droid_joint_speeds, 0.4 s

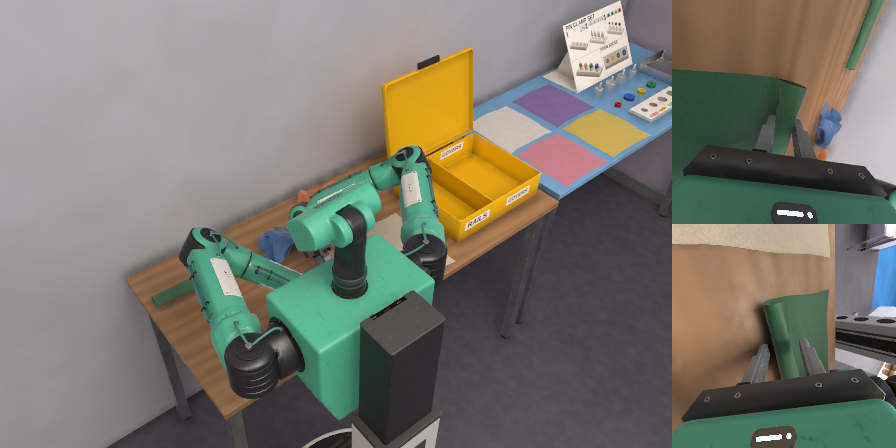R joints 90 41 -117 99 119 -87 -40, 443 -229 37, -64 -1 -77, -77 0 64, 45. L joints 90 -11 -124 116 39 -94 50, 420 -94 26, 73 -1 -68, 68 0 73, 25. Torso joints 613. Base. Camera -689 591 1519, 59 -44 -67, -61 -79 -1

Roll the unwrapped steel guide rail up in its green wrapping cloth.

[-0.05, 0.01, -0.01, 0.03, -0.02, 0.03, 0.01, 0.77, -0.02, -0.01, -0.01, 0.00, -0.03, -0.04, 0.03, 0.86, 0.002, 0.000, 0.000, 0.000]
